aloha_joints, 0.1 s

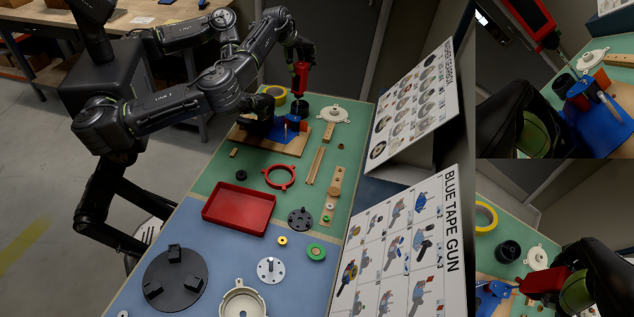R joints 103 -3 -85 57 82 -66 9, 591 119 264, 14 -13 -98, 64 77 -1, 35, tips 14 20 124, 19 71 125, 4 71 125, -12 71 122, -27 86 110. L joints 100 11 -122 105 54 -103 142, 500 115 81, 26 24 -94, -67 -65 -35, 0, tips 21 -44 80, 17 -50 125, 6 -43 75, -10 -40 66, -22 -39 60. Torso joints 436. Base. Camera 403 -824 799, -3 71 -70, 100 -3 -7
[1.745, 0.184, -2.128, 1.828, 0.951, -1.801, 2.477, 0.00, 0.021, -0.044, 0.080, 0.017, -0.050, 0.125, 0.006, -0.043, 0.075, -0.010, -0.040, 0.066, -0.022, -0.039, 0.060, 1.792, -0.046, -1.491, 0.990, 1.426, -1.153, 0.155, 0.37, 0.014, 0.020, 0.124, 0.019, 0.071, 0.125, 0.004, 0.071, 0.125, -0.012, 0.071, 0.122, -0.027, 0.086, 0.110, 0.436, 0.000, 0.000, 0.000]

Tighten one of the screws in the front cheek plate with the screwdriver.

[1.737, 0.186, -2.134, 1.822, 0.949, -1.792, 2.474, 0.00, 0.021, -0.044, 0.080, 0.016, -0.058, 0.126, 0.006, -0.043, 0.075, -0.010, -0.040, 0.067, -0.022, -0.039, 0.060, 1.785, -0.048, -1.495, 0.985, 1.425, -1.151, 0.152, 0.21, 0.017, 0.065, 0.105, 0.020, 0.045, 0.117, 0.005, 0.056, 0.120, -0.011, 0.064, 0.120, -0.028, 0.087, 0.110, 0.436, 0.000, 0.000, 0.000]
